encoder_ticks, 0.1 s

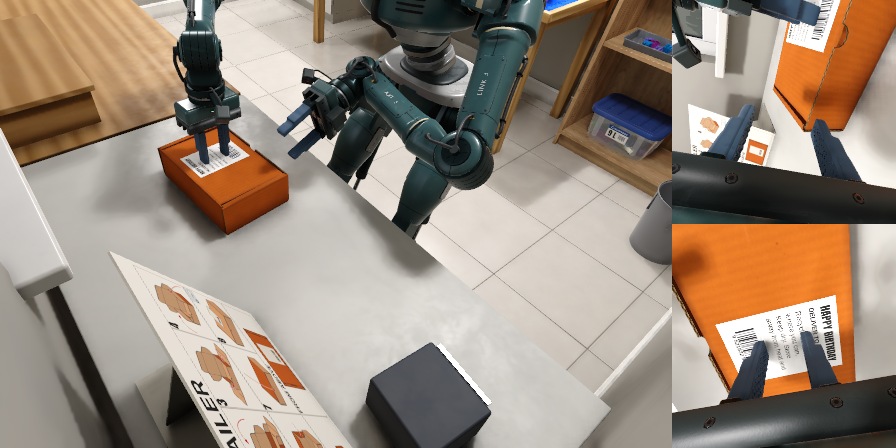R joints 78 17 -86 76 77 -85 -33, 526 -55 82, 4 1 -100, 100 2 4, 35. L joints 49 24 -95 126 -23 -105 0, 415 48 119, 94 3 -35, -34 -2 -94, 60. Torso joints 335. Base. Camera 861 638 653, -49 -49 -72, -74 67 5
2936,2244,1064,2909,2930,1075,1677,35,2605,2323,968,3486,1782,855,2051,60,335,0,0,2048

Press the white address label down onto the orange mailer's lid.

2928,2243,1059,2903,2927,1083,1674,35,2607,2423,981,3572,1814,874,2049,60,334,0,0,2048
